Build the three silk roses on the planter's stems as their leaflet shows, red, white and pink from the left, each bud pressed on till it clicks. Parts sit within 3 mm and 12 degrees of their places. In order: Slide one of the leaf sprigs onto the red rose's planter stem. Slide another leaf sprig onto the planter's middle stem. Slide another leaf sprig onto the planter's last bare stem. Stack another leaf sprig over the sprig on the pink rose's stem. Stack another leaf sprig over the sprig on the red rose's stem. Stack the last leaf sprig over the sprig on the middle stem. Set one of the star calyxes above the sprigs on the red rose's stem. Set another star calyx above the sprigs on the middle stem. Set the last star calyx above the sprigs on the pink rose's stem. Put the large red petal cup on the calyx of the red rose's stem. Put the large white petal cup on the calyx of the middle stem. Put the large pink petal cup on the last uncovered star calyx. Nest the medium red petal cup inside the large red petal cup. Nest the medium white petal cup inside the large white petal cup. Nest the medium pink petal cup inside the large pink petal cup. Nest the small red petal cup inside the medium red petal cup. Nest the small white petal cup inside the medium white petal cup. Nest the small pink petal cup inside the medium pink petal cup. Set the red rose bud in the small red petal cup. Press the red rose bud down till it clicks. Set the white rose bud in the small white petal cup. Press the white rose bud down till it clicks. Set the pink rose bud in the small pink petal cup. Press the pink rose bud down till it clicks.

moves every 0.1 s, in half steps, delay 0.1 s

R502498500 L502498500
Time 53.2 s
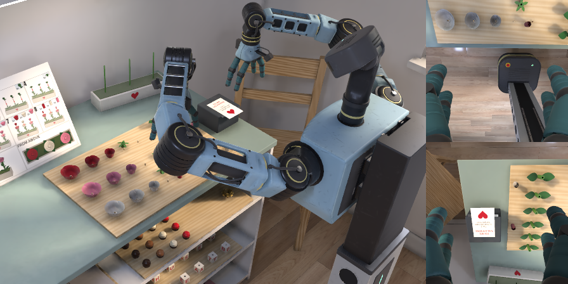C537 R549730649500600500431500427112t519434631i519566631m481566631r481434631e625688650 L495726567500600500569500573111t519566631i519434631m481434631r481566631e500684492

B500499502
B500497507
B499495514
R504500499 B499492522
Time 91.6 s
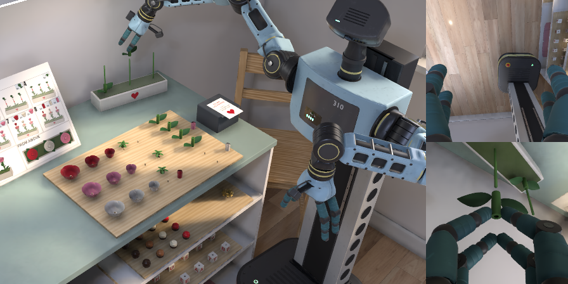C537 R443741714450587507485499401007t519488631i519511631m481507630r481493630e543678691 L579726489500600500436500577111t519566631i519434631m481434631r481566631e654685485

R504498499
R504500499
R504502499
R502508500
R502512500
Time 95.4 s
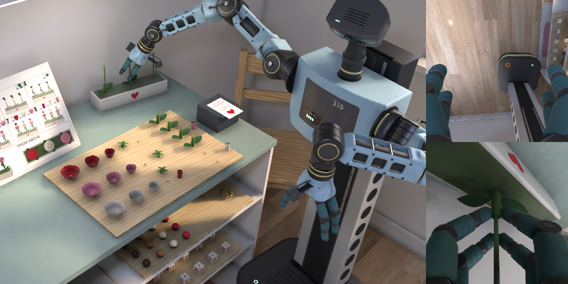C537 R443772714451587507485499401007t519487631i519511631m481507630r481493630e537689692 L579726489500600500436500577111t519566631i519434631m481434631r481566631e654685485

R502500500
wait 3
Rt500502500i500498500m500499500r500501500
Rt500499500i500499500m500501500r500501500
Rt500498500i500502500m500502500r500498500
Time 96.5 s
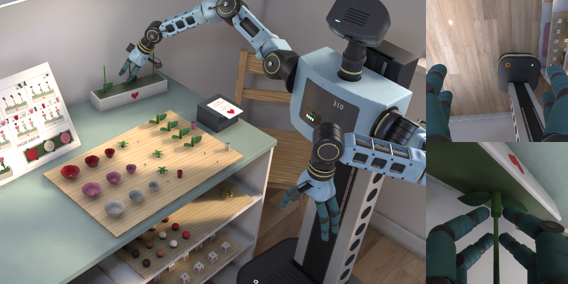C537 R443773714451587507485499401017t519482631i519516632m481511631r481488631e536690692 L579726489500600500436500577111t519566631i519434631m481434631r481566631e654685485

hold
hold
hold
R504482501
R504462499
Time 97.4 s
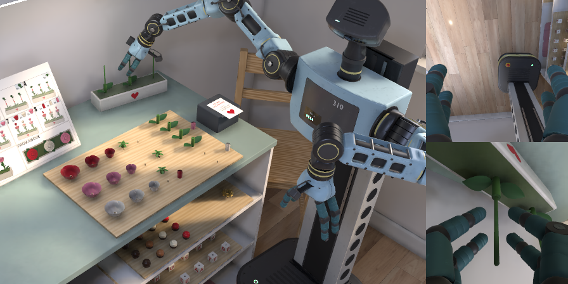C537 R443761714450587507484499401024t519480630i519521631m481520631r481480631e540682691 L579726489500600500436500577111t519566631i519434631m481434631r481566631e654685485

R533390461e547432489
R551410438500498500500
R570438415
R580460399
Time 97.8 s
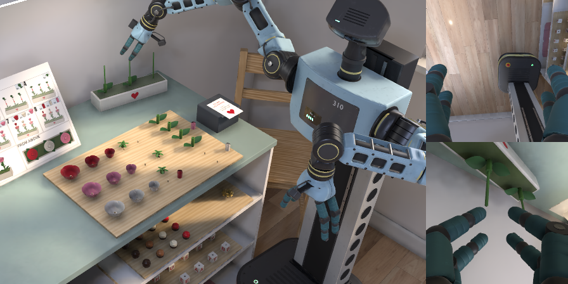C537 R447745709450586507485500401024t519480630i519521631m481520631r481480631e546673690 L579726489500600500436500577111t519566631i519434631m481434631r481566631e654685485

R587486390500496498500e563428464
R589508390e559448475
R585534394498496498500e546468485
R579556403498496498500e529484494
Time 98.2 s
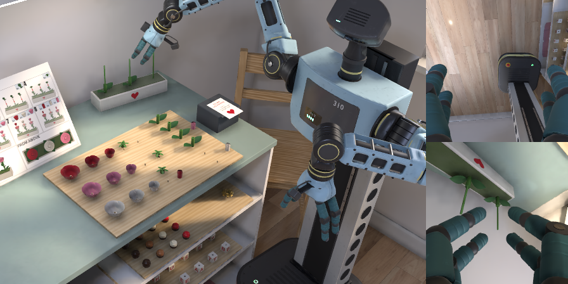C537 R462741689450586508486501401024t519480630i519521631m481520631r481480631e559659683 L579726489500600500436500577111t519566631i519434631m481434631r481566631e654685485

R568580415e500490486
R558600427e466492473
R548618442498496498500e443510484
R540626454e446554534
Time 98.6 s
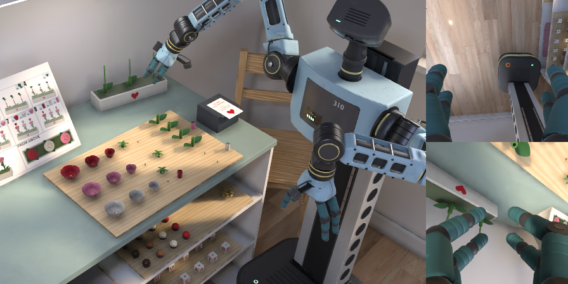C537 R471752677450586507487501401024t519480630i519521631m481520631r481480631e558657680 L579726489500600500436500577111t519566631i519434631m481434631r481566631e654685485

R529622467e463592578
R517606479498498500500e477612592
R508576489500498502500e486596571
R503550491e493568546
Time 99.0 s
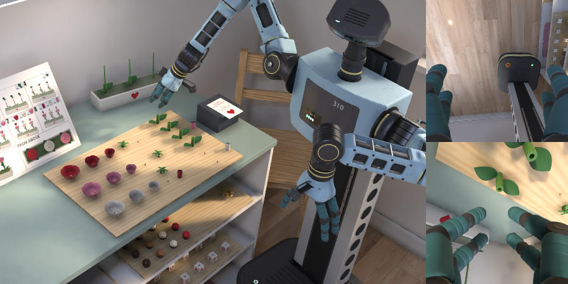C537 R476774670451587505489500401024t519480630i519521631m481520631r481480631e551673692 L579726489500600500436500577111t519566631i519434631m481434631r481566631e654685485

Re495538523
R502510498
hold
hold
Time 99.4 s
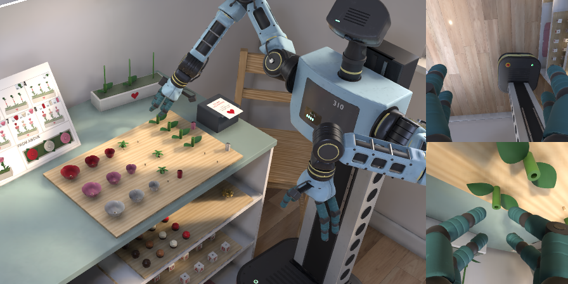C537 R476779669450587506489500401024t519480630i519521631m481520631r481480631e550677694 L579726489500600500436500577111t519566631i519434631m481434631r481566631e654685485

hold
hold
R498504500
R492510501e493520507
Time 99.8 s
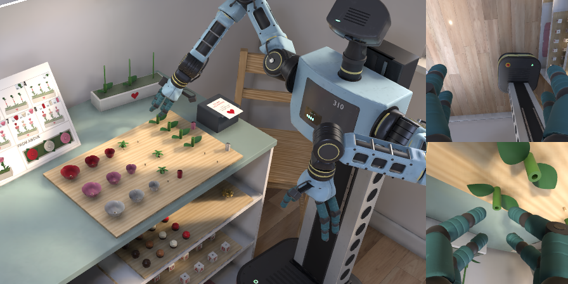C537 R476779670450587506489500401024t519480630i519521631m481520631r481480631e550677695 L579726489500600500436500577111t519566631i519434631m481434631r481566631e654685485

R488518502e489530510
R488524502e488536512
R490522501e492532511
R496518499e493528509
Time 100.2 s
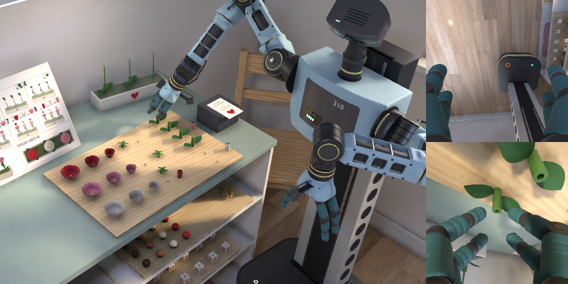C537 R474783670450587506489500401024t519480630i519521631m481520631r481480631e548683696 L579726489500600500436500577111t519566631i519434631m481434631r481566631e654685485

hold
hold
hold
hold
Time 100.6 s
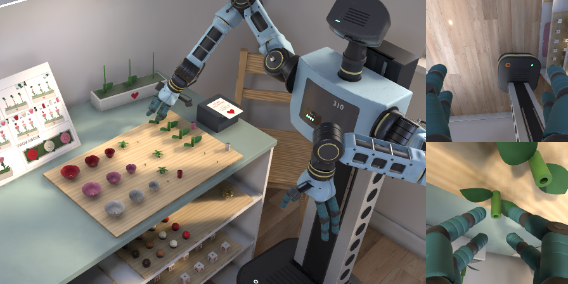C537 R474784670450587506489500401024t519480630i519521631m481520631r481480631e548685697 L579726489500600500436500577111t519566631i519434631m481434631r481566631e654685485

R502500502
R503500504e505508505
hold
hold
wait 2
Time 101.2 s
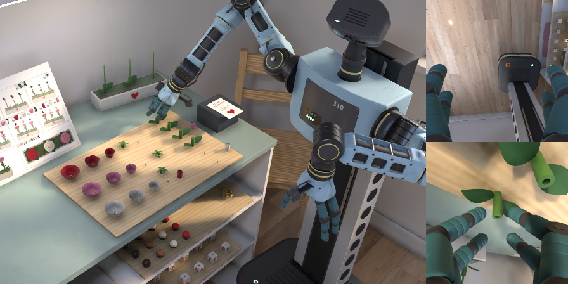C537 R474784670450587506489500401024t519480630i519521631m481520631r481480631e549685698 L579726489500600500436500577111t519566631i519434631m481434631r481566631e654685485

Rt500503500i500496500m500496500r500504500
hold
Rt500503500i500496500
Rt500503500i500496500m500496500r500504500
Rt500503500i500496500m500496500
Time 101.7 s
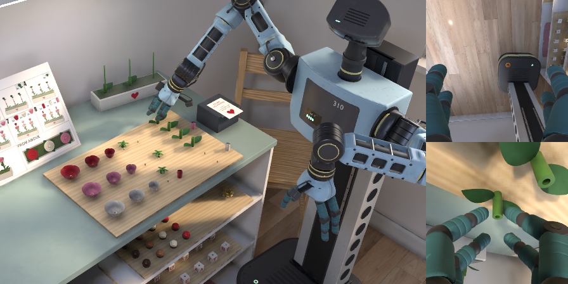C537 R474784670450587506489500401017t519483630i519517631m481516631r481484631e549685698 L579726489500600500436500577111t519566631i519434631m481434631r481566631e654685485

Rt500503500i500496500m500496500r500504500
Rt500503500i500496500m500496500r500504500
Rt500503500i500496500m500496500
Rt500501500i500498500m500496500r500504500
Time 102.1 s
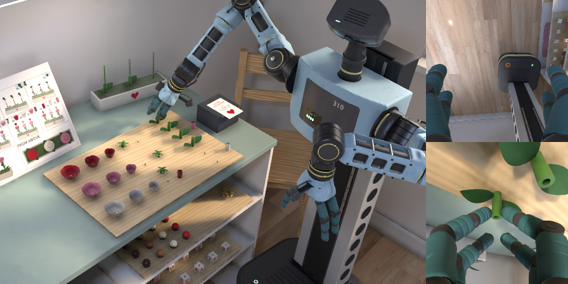C537 R474784670450587506489500401009t519487631i519513631m481511631r481489631e549685698 L579726489500600500436500577111t519566631i519434631m481434631r481566631e654685485

Rt500498501i500501500m500496501r500504501
Rt500498500m500496500
Rm500496500r500504500
Rt500503499i500495498m500497498r500503498
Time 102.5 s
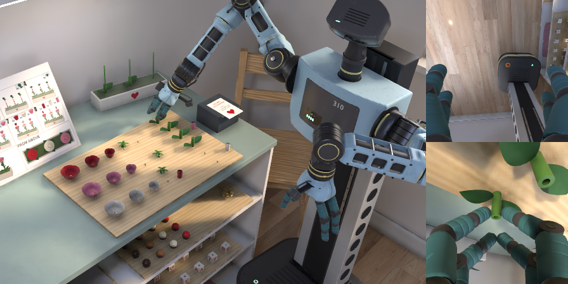C537 R474784670450587506489500401012t519485631i519513631m481507631r481492632e549685698 L579726489500600500436500577111t519566631i519434631m481434631r481566631e654685485

hold
Rt500504500i500495500m500498500r500503500
Rt500501499i500498499m500497499r500504499
Rt500501499
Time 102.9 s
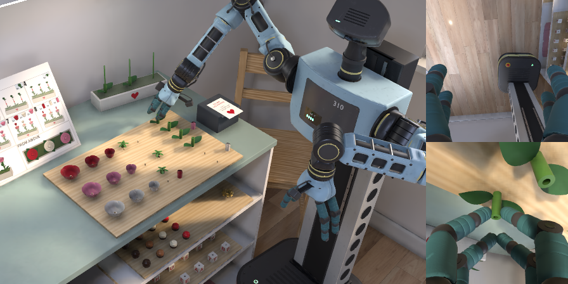C537 R474784670450587506489500401008t519487631i519512631m481507631r481493631e549685698 L579726489500600500436500577111t519566631i519434631m481434631r481566631e654685485

hold
Ri500497499m500496499
hold
hold
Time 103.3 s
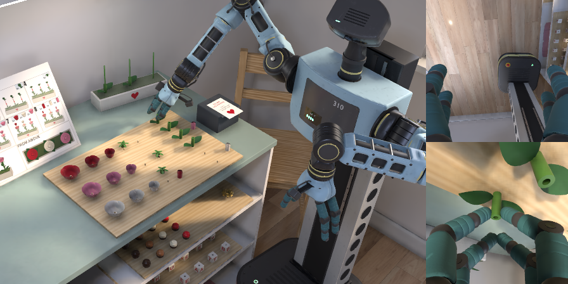C537 R474784670450587506489500401008t519487630i519511631m481506631r481493631e549685698 L579726489500600500436500577111t519566631i519434631m481434631r481566631e654685485

R502492500
R502480502e511498504
R501462504e524494509
R495442509
R481426523500498500500
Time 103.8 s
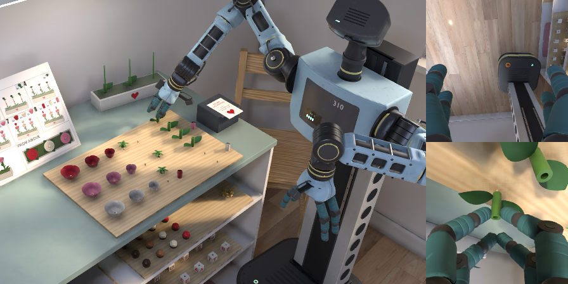C537 R473782670450587506489500401008t519487630i519511631m481506631r481493631e551685698 L579726489500600500436500577111t519566631i519434631m481434631r481566631e654685485

R465412540502496500500
R450406558502496500500
R442404571502494500500
R444406583
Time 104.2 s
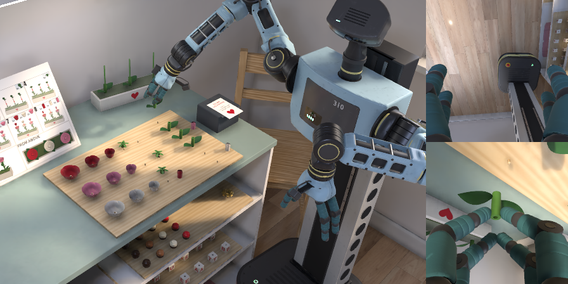C537 R469769676451587506490501400008t519487630i519511631m481506631r481493631e555680698 L579726489500600500436500577111t519566631i519434631m481434631r481566631e654685485

R451408594502494502500e520514513
R467414604502494502500
R484418612502494502500
R504426619502494500500
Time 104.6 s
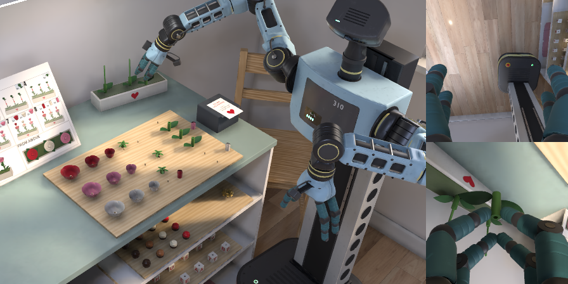C537 R460752693451587505494502400008t519487630i519511631m481506631r481493631e560681700 L579726489500600500436500577111t519566631i519434631m481434631r481566631e654685485

R516432623502494500500
R525444626504494501500
R527456625504494501500
R525476612
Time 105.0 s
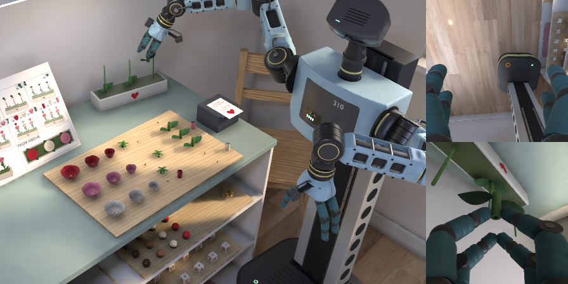C537 R462741714451587504498503400008t519487630i519511631m481506631r481493631e565684702 L579726489500600500436500577111t519566631i519434631m481434631r481566631e654685485

R518492590502496500500
R511506559
R505510532
hold
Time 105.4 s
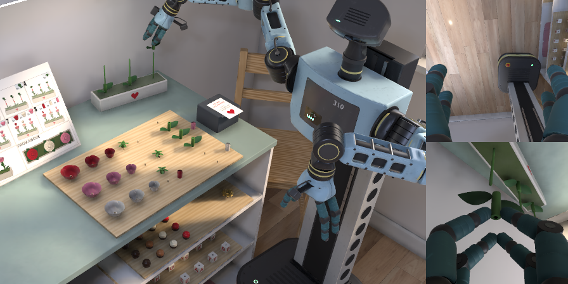C537 R464740728451587503500504400008t519487630i519511631m481506631r481493631e565688704 L579726489500600500436500577111t519566631i519434631m481434631r481566631e654685485

hold
R504498501
hold
hold
hold
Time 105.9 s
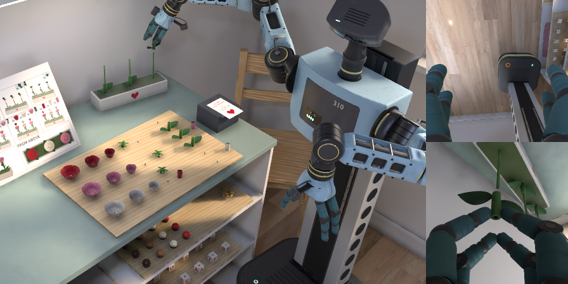C537 R465741729451587504500504400008t519487630i519511631m481506631r481493631e565688704 L579726489500600500436500577111t519566631i519434631m481434631r481566631e654685485

R502502500500500502500
R502506500
R504510499499500504500
R504514499497500505500
R504516499
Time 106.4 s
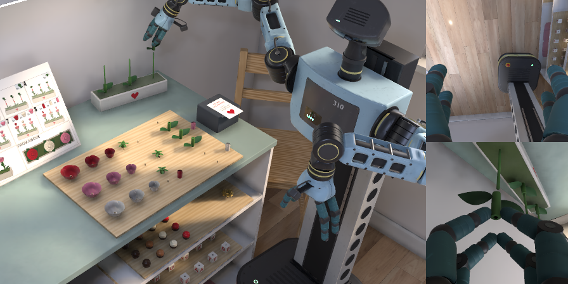C537 R464742729450586504500504400008t519487630i519511631m481506631r481493631e565688704 L579726489500600500436500577111t519566631i519434631m481434631r481566631e654685485

R502514500
R502510500
R504506499
R504502499
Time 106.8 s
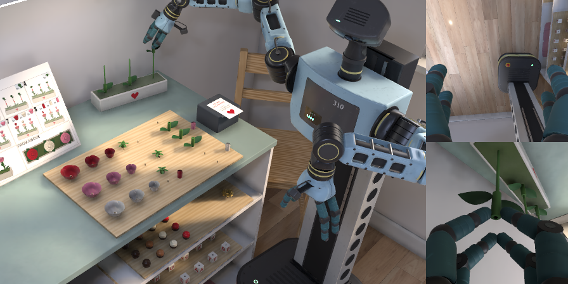C537 R464745729449586503500503400008t519487630i519511631m481506631r481493631e565690704 L579726489500600500436500577111t519566631i519434631m481434631r481566631e654685485

hold
hold
R502504500e500508502
R502510500e500510502
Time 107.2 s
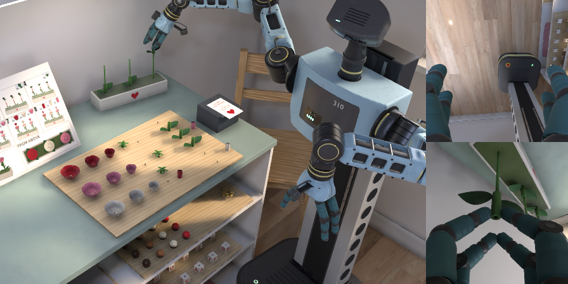C537 R464745729449586503500503400008t519487630i519511631m481506631r481493631e565690704 L579726489500600500436500577111t519566631i519434631m481434631r481566631e654685485

R504522499e499514504
R504532499
R504540499
R504546499
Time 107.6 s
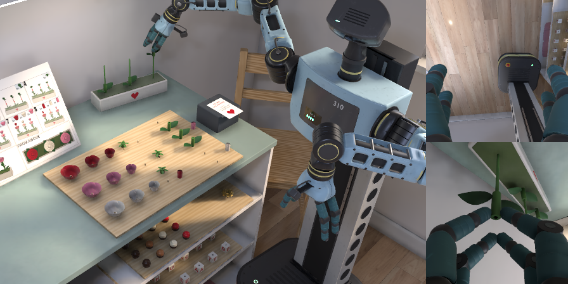C537 R464749729449586503500503400008t519487630i519511631m481506631r481493631e565692705 L579726489500600500436500577111t519566631i519434631m481434631r481566631e654685485

R502548500
R504550499
R502550502
R504550501
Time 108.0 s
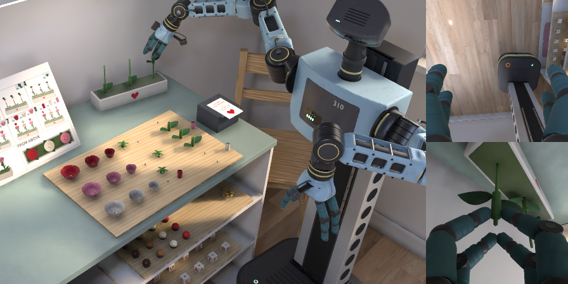C537 R464758729449586502500503400008t519487630i519511631m481506631r481493631e564694705 L579726489500600500436500577111t519566631i519434631m481434631r481566631e654685485

R504550499
R504550499
R502548500
R504542501
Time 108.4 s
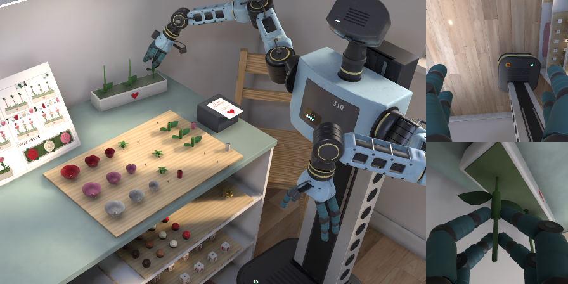C537 R464766729448586502500503400008t519487630i519511631m481506631r481493631e563696705 L579726489500600500436500577111t519566631i519434631m481434631r481566631e654685485

R504532499
R504522499t500501500
R502512500
hold
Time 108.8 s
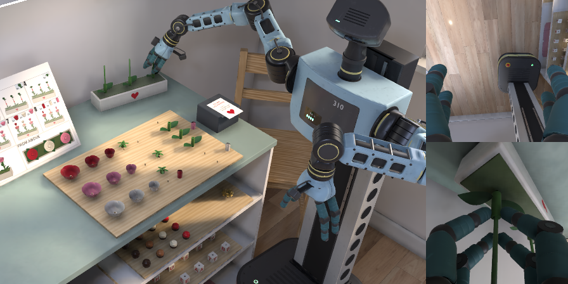C537 R464772729449586502500503400008t519487630i519511631m481506631r481493631e561698705 L578726489500600500436500577111t519566631i519434631m481434631r481566631e654685485

hold
hold
Ri500498500m500497499r500503499
Rt500501500i500499500m500499500r500501500
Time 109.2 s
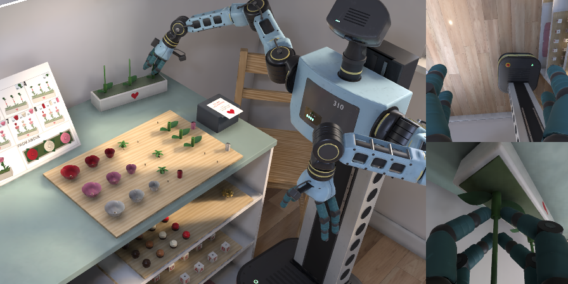C537 R464773729449586503500503400009t519486631i519511631m481506631r481493631e561698705 L579726489500600500436500577111t519566631i519434631m481434631r481566631e654685485

Rt500499500i500501500m500501500r500499500
Rt500496500i500503500m500503500r500497500
Rt500494500i500505500m500505500r500495500
Rt500493500i500507500m500513500r500488500
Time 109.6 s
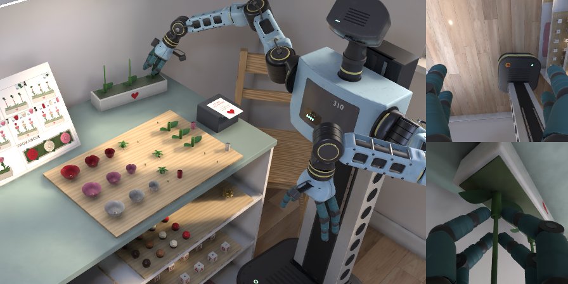C537 R464773729449586503500503400015t519483631i519514631m481509632r481490631e561698705 L579726489500600500436500577111t519566631i519434631m481434631r481566631e654685485

R504498499t500497500
hold
hold
Ri500501500
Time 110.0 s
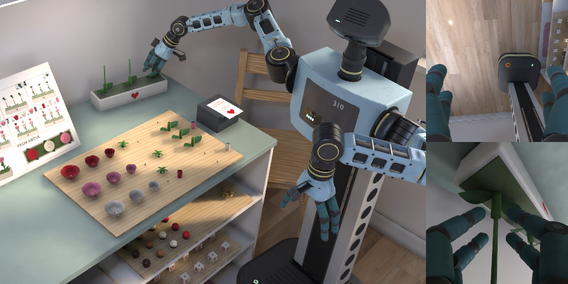C537 R464773729449586503500503400024t519480631i519520631m481520632r481480632e561698705 L579726489500600500436500577111t519566631i519434631m481434631r481566631e654685485

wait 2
R502484500
R502464500
R504432499e516484502
R504406499
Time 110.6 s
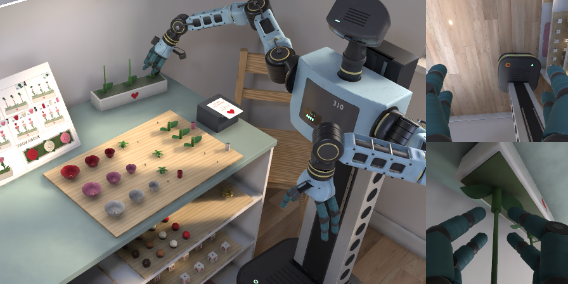C537 R464770729449586503500503400024t519480631i519520631m481520632r481480632e561698705 L578726489500600500436500577111t519566631i519434631m481434631r481566631e654685485

R505386493500498500500
R506382485500494500500
R504394461500484500500
R502414435498474500500
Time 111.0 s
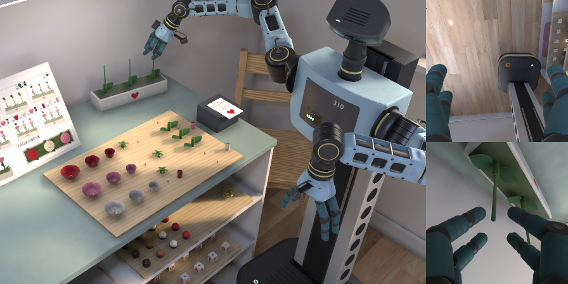C537 R465752727449586502502503400024t519480631i519520631m481521632r481480632e565692705 L579726489500600500436500577111t519566631i519434631m481434631r481566631e654685485

R499436411498464500500
R492456392498458500500e500502500
R485468383498454500500
R480476378498452500500
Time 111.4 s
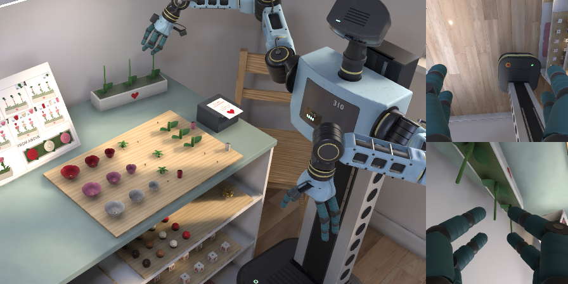C537 R463741710450586490524503403024t519480631i519520631m481521632r481480632e567690704 L579726489500600500436500577111t519566631i519434631m481434631r481566631e654685485

R479482376498450500500
R481486375498450500500
R489490374498450500500
R500496377498452498500
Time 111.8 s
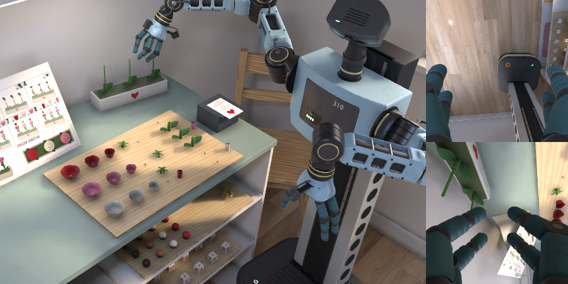C537 R460739692454586478547502412024t519480631i519520631m481521632r481480632e562691704 L578726489500600500436500577111t519566631i519434631m481434631r481566631e654685485

R516502378498452498500e475514498
R531510384498452500500e488518502
R553520393498452500500e503518506
R571530406498452500500
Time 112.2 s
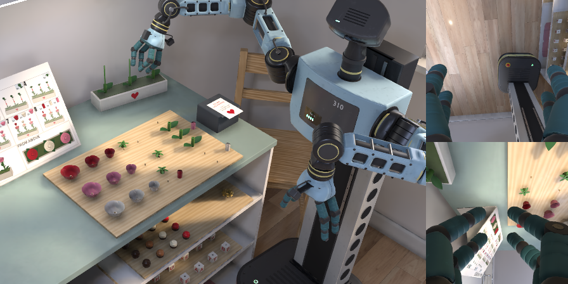C537 R462740671462586466570502428024t519480631i519520631m481521632r481480632e558693704 L578726489500600500436500577111t519566631i519434631m481434631r481566631e654685485

R585538421500452498500
R595546435500452498500
R599556447500452498500
R599564457498452498500
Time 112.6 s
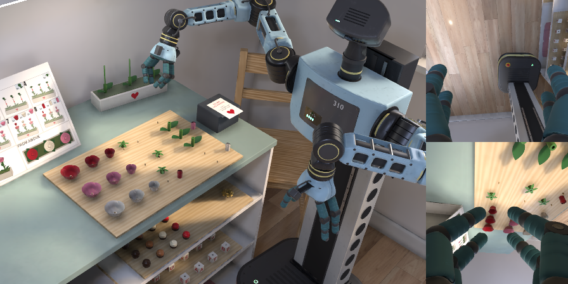C537 R475746658473586457586502450024t519480631i519520631m481521632r481480632e562694705 L579726489500600500436500577111t519566631i519434631m481434631r481566631e654685485

R594574466498452498500
R587584471500452498500e519520507
R575594477499452496500
R562600481499454496500
